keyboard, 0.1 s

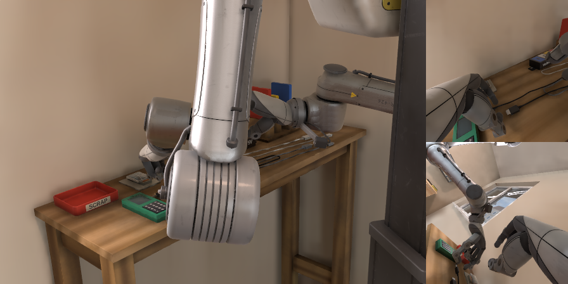R 13 316 1013, -85 53 4, -52 -80 -30, 15, tips 15 29 134, 17 73 136, 7 47 81, -11 44 71. L -97 418 989, 24 94 25, 63 5 -78, 9, tips 17 -32 122, 18 -69 124, 7 -47 80, -11 -44 71. Base. Camera 449, -1 31 95, 100 4 0

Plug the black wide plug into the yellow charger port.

R> x1 L> d7 f5 w5 x1
